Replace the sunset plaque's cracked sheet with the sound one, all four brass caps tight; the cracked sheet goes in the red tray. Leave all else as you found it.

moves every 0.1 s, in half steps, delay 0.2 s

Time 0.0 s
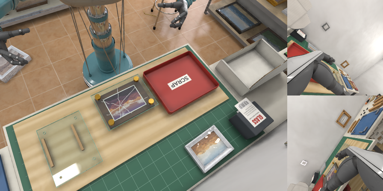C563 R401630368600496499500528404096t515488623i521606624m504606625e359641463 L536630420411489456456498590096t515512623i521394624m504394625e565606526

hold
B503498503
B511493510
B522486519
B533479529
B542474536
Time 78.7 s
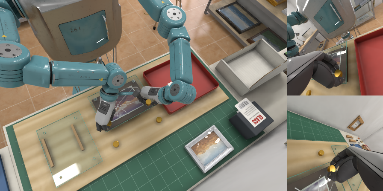C563 R477671309500600500455500411020t515528625i524563626m507562626e423595322 L518671333500600500592500462021t516472624i524436625m506437626e535615389

Rt501516495i498490497m499492496 Lt500498500i500501500m500503499
Rt502516495i498490497m499491496 Lt500492498i499503499m500506498
Rt502510498i498493498m500494498 Lt501486496i499506498m500509497
Rt502512497i499491498 Lt501487496m500508497
R502498501500496500500t502510498i499492498 L502500501500496500500t501491497i499505498m500506498
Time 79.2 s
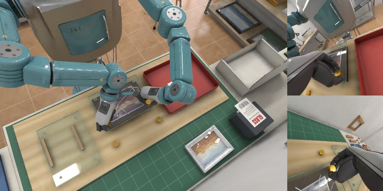C563 R478671309500600500455500411017t515530624i524562626m506562625e423595322 L518671333500600500592500462018t516470624i524437625m507437625e535615389

R502498501500474500500t502512496m500493497 L502500501500474500500
R500498500500446500500t502511497 L502498501500446500500
R500498500500420500500t501510497m500494497e444474480 L499498502500422500500t501490498e576500571
R497498501500404500500 L497498501500406500500t501488497i499506498m499507497
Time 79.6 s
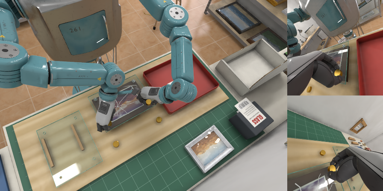C563 R478671309500600500473500404017t516530624i525562626m506562625e419594320 L519671333501600500598499480018t515470624i524437625m507438625e541616394

R497498501500396500500t499511497m500495498e414478478 L497498501499400502500t501486496
R497498501500394500500t499513496i498491497m500494498 L497498501499400502500i499507498e557480577
R499498502501398498500t499515496 L498496499499404502500t502484495i499508498m500508497
R498498499501402498500t499515495i498490496m500492497 L498498499499408502500
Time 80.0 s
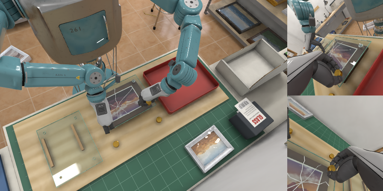C563 R478671309499600500544500410017t517530624i525562626m506562625e403589316 L519671333501600501588498547017t515470624i524438625m506438625e555614410

R498498499501410498500e438506493 L498498499499416502500
R500498500502418501500 L498498499499422502500
R500498500502426501500 L497498501499430502500e505494510
R501496498500436500500e498486503 L500498500499438502500e501522506
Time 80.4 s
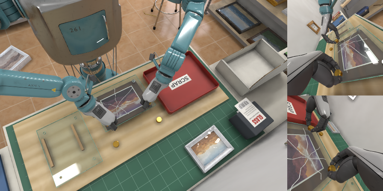C563 R477671309499600500590501456016t516530624i525561625m507562625e391589315 L518671333501600501545499589017t515470624i524438625m507438625e560606417

R501496498499446497500e487524494 L500498500500442500500
R501498498499448497500e474556488 L500500500500444500500
R501498498500440500500e475588486 L498500499500436500500
R500498500500432500500 L498498499500426500500
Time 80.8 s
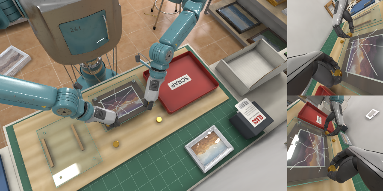C563 R478671309500600500600500496017t516529624i525561625m507561625e389593314 L518671333500600501505499600017t514470624i524438625m507438625e560609417

R498498499500424500500 L498500499500416500500t504484496
R497498501500412500500 L498500499500406500500
R497498501501404498500 L500500500501398498500e449510429
R498500499501400498500 L500500500501394498500e439506425
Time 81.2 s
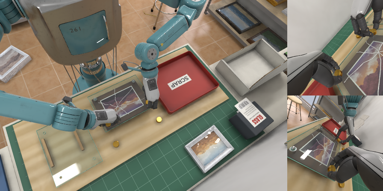C563 R477671309499600500588501548017t516530624i525561625m507561625e391608313 L518671333499600500449500586017t515470624i524438625m507438625e555612409

R498500499500398500500 L500500500501392498500
R500500500498394499500 L499500502501392498500e427496429
R500500500500410500500 L499500502501408498500e435472439
R500498500499448502500 L499500502499448497500
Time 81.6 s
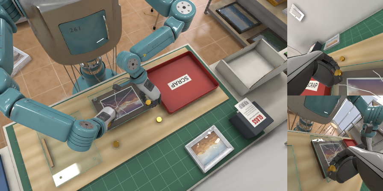C563 R477671309500600500533499595017t516530624i525561625m507561625e412613317 L518671333499600500403499526017t516470624i524438625m507438625e542614394

hold
L500500500500498500500
hold
hold
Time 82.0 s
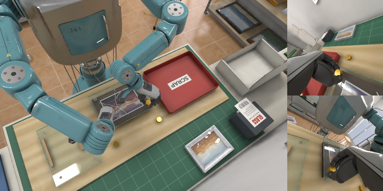C563 R477671309500600500510500599017t516530624i525561625m507561625e420613320 L518671333500600500400500503017t516470624i524437625m507439625e537611390

R498498499500504500500t501514496i498493498m499494497 L499500497500504500500t502487496i499507498m499507497
R497498498500510500500t500506499i499497499m500497499 L499500497500510500500t501494498i499503499m500503499
R497498498500532500500t500499500i500501500m501500500 L499498497500532500500t500501500i500499500m500499500
R497498498500556500500m500501500 L499498497500558500500t500501500i500499500e533480526
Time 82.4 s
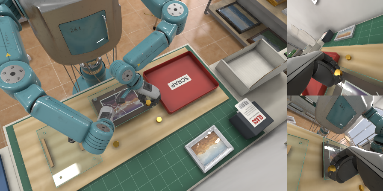C563 R477671309500600500513500599017t515529624i525561625m506562626e419613320 L518671333500600500400500506017t516470624i524437625m506438625e537611390

R498498499500580500500t501498500i500501500m500501500e403490470 L499498497500582500500t500501500i500498500m500498500
R498500499500594500500t501498500i500502500m500501500 L500498500500596500500t500502500i500498500m500498500
R500500500500600500500t500496500i500505500m500504499 L502500501500602500500t500504500i500495500m500495500e562482566
R500498500501600498500t500494500i499509499m500509499 L502500501501604503500t499506500i500494500m500491499
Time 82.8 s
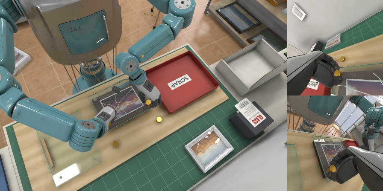C563 R477671309499600500561501580022t516527624i525564626m507565626e401612314 L518671333500600500418500557022t516472624i524435625m507435626e547607398

R500498500499596497500t500496500m499508499e428456497 L500500500502602501500i500495500m500494499
R500500500498592499500t500498500i499504500m499504500e457434501 L501500498499598502500m500497500
R502500501501578498500 L501500498499586502500t500501500
R499500502501566498500m500499500 L503500499501570503500
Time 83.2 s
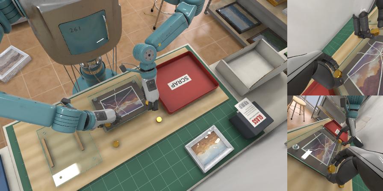C563 R477671308499600499597502522035t516523624i524572625m506573625e387603313 L518671332501600501477500597034t515478624i524429625m507428625e557604412

R497500501503560499500e501460506 L501500498502562501500e507476514
R499498502503562499500 L500500500500562500500
R500500500500564500500 L500498500500562500500
R502500501498568499500 L501500498500564500500
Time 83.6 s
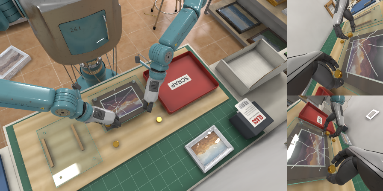C563 R477671309499600501597501477035t516522624i524572625m506572625e387594314 L518671332500600501525499597034t515478624i524429625m507428625e559601416

R503500499498574499500 L501500498500568500500e499550494
R501500498498580499500 L500500500500574500500
R501500498500588500500 L501502503499582502500
R502500501500598500500e571508505 L497500501499592502500
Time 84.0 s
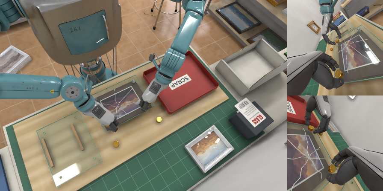C563 R477671309499600500573500431035t516522624i524572625m506572625e391596313 L518671332501600501567499574034t515478624i524429625m507428625e558609414

R500500500500604500500 L498500499500598500500
R500500500498606499500 L500500500500600500500
R500502500500606500500e589520522 L500502500500602500500
R502502501499606502500 L500502500500604500500e401494407
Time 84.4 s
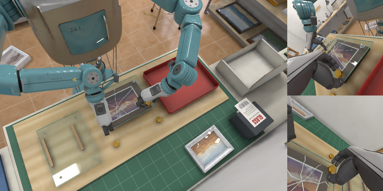C563 R477671309500600500509500400035t516522624i524572625m506572625e407600315 L518671332500600500599500515034t515478624i524429625m507428625e549615402

R501500503499580502500 L500500500500578500500
R499500502500538500500 L501498498499538497500
hold
R500500500
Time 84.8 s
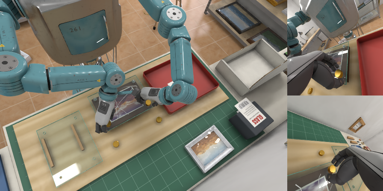C563 R477671309500600500455500411035t516522624i524572625m506572625e420603320 L518671332499600500593501462034t515478624i524429625m507428625e534615388

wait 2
Lt500499500m500501500
Rt500504500i500495500m500495500 Lt500495500i500504500m500505500
Lm500505500
Ri500495500m500495500 Lt500495500i500505500m500506500
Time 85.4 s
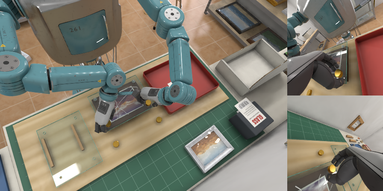C563 R477671309500600500455500411035t516522624i524572625m506572625e420603320 L518671332500600500593500462034t515478624i524429625m507429625e533614388

Rt499503500i500495500m500495500 Lt500496500i500505500m500506500
Rt499503500i500495500m500495500 Lt500496500i500505500m500506500
Ri500495500m500495500 Lt500496500i500505500m500506500
Rt500503500i500500499m500495500 Lt499500500i500501500m500502499
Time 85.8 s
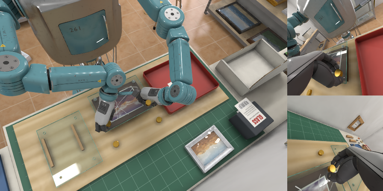C563 R477671309500600500455500410024t515527624i524565626m506565625e420603320 L518671332500600500593500462021t516472624i524435625m507436626e533614388

Rt500499501i500501500m500497500 L502500501t500493498i499503499m500504498
Rt501505499i499495499m500498499 Lt501487496i498506498m499506497
Rt501510497i499492498m500496497 Lt502483494i498508497m499509496
R502500501500484500500t501507498i499494499m500497498 L500500500500484500500t502484495
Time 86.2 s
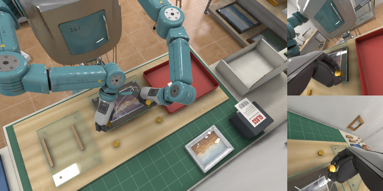C563 R477671309500600500455500411020t515528625i524564626m506562626e419603320 L518671332500600500593500462018t515470624i524436625m507437626e534614388

R502498501500458500500t501507498m500496498 L500500500500458500500i499510497m500509496
R500498500500430500500t500509498i499494499 L501498503500430500500e577496562
R500498500500408500500i499493498m500495498e430476479 L501498503500410500500
R500498500500396500500 L499498502500402500500
